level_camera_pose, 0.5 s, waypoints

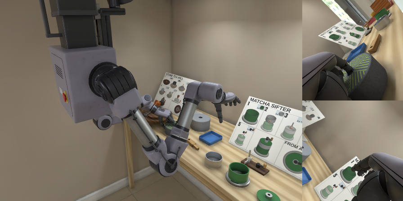R 332 400 856, 35 92 19, 52 -36 77, 96, tips 15 -12 123, 26 105 124, 5 106 125, -16 106 122, -40 102 103. L 105 653 1195, 39 92 -2, -84 37 39, 44, tips 15 -6 124, 24 -86 126, 5 -44 74, -11 -40 66, -27 -38 60. Base. Camera 688, -1 36 93, 100 3 0
R583600464535592519552464577096t500500500i500500500m500500500r500500500l500500500 L526663549539592498416537539044t500500500i500500500m500500500r500500500l500500500 B500500500

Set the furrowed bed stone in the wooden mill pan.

L526664549539592498416537539037t501493500m500500501
